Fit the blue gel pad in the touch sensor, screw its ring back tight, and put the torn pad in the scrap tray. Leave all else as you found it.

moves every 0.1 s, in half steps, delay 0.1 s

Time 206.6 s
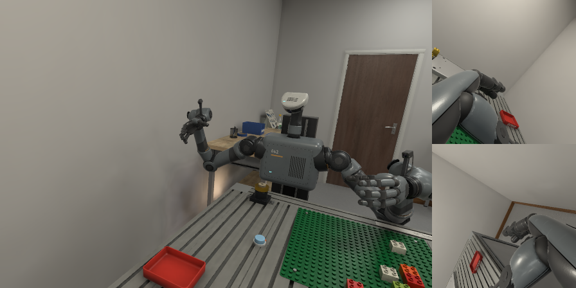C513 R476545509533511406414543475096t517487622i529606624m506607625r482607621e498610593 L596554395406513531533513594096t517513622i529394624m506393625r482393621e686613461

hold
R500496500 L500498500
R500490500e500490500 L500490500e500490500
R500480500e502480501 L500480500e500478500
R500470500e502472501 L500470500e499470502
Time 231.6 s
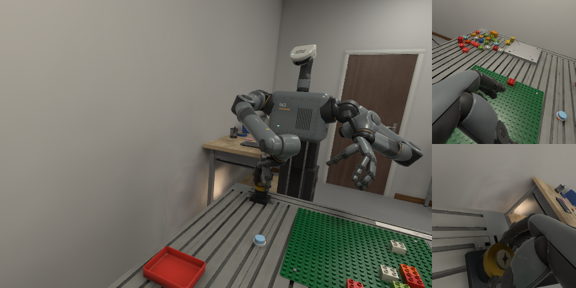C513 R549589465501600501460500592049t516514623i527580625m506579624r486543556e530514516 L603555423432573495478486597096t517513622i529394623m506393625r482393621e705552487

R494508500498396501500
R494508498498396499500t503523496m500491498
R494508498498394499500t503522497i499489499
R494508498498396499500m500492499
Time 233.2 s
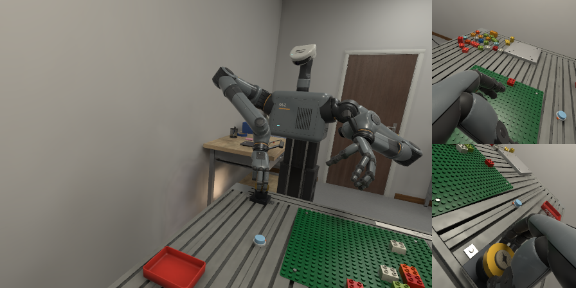C513 R548589464499600499481499402049t517514623i527580624m506578624r486543556e507485540 L602555423432573495478486597096t517513622i529394623m506393625r482393621e705552487

Rt500512499i500494500m500495499
R501506502t501500500i500499500m500499500
R502506501502498499500t500499500i500501500m500501500
R500506500502506499500t500499500i500501500m500502500
R499504502500542500500t500499500i500502500m500502500
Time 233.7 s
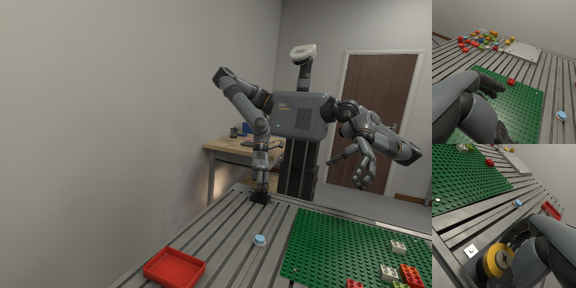C513 R548589464500600500482500402052t518512623i527581625m506579624r486543556e507485540 L602556422432573495478486597096t517513622i529394623m506393625r482393621e705552487

R499502502499582502500t500498500i500503500m500503500
R500500500501600502500t500493500i501507500m500507500r500499504e542522444
R502498499501604502500t500493500i500505500m500507500r500498506
R503498497499604502500t500496500r500498507
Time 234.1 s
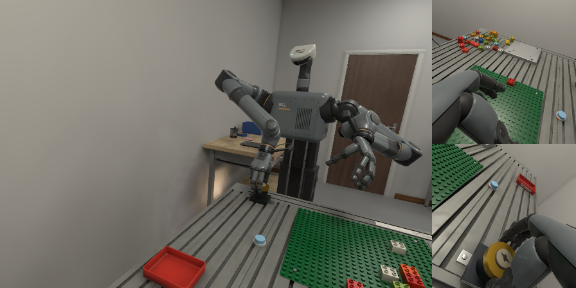C513 R548590465500600500436501424059t517509624i527585625m506583624r487542557e512488532 L602555423432574495478486597096t517513622i529394623m506393625r482393621e705552487

R500500500499604502500r500499505
R498500501501604502500t500501500r500500504
R500500500502604501500
R501500498502602501500
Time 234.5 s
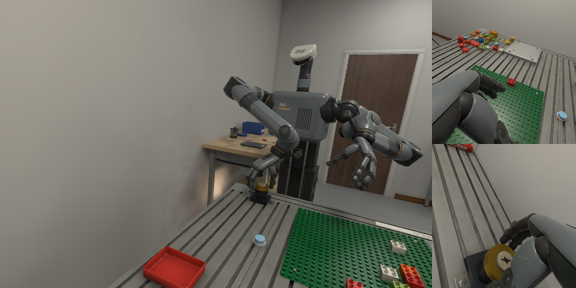C513 R548589464500600500400500503067t517505623i527588625m506588624r487540565e524500520 L602555422432574495478486597096t517513622i529394623m506393625r482393621e705552487

R501500498501600502500r500500501
R500500500501602502500
R500500500500600500500
R500500500500600500500
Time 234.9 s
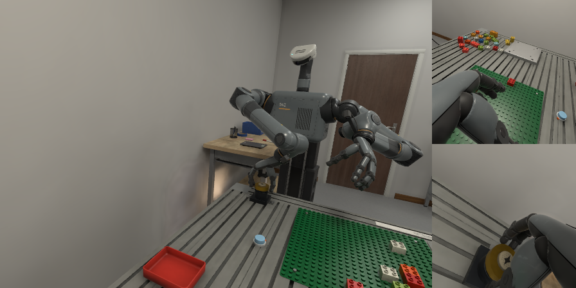C513 R548589464500600500425500566066t517505623i527588625m506588624r487540567e529508517 L602556422432574495478486597096t517513622i529394623m506393625r482393621e705552487

R498500499500602500500
R498500499500602500500
R498498499500602500500
R500498500500602500500
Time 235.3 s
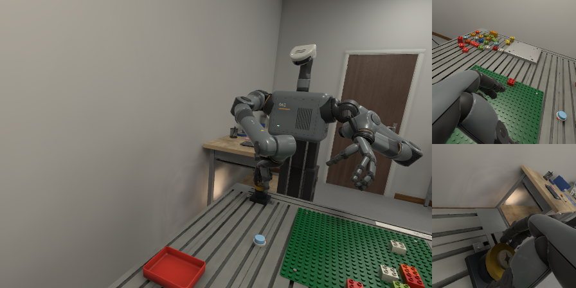C513 R548589464500600500494500600066t517505623i527588625m506588624r487540567e530518517 L602556422432574495478486597096t517513622i529394623m506393625r482393621e705552487

R500500500500602500500
R498500499500600500500
R498498501500602500500
R499496502500602500500
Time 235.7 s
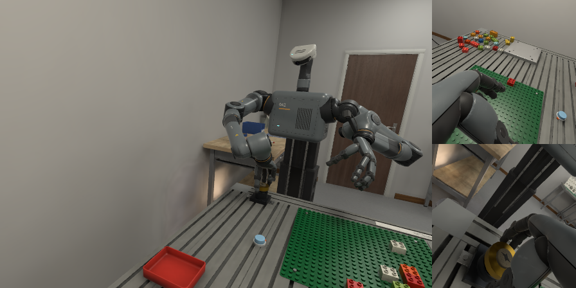C513 R548590464499600500574500568066t517505623i527588625m506588624r487540567e516525528 L602556422432573495478486597096t517513622i529394623m506393625r482393621e705552487

R502496501500602500500
R502498501498602499500
R501498502498602499500t500503500i500497500m500497500
R501498502498602499500t500509500i499492500m500492500
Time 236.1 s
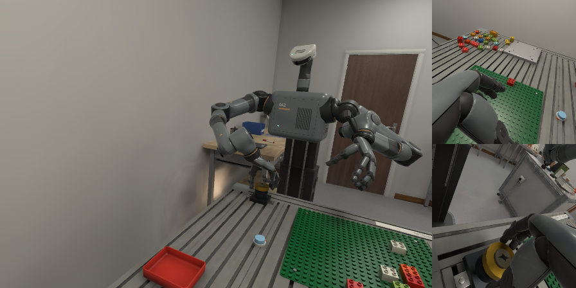C513 R548590464499600501600501505066t517505624i527588625m506588624r487540567e504527541 L602556422432573495478486597096t517513622i529394623m506393625r482393621e705552487

R502498501499594498500t500504500i500498500m500498500
R504498501499558498500t500516499i499493500m500493499r500500498
Rt499503500i500496500m500496500r500499500
Rt500499500i500495500r500500501
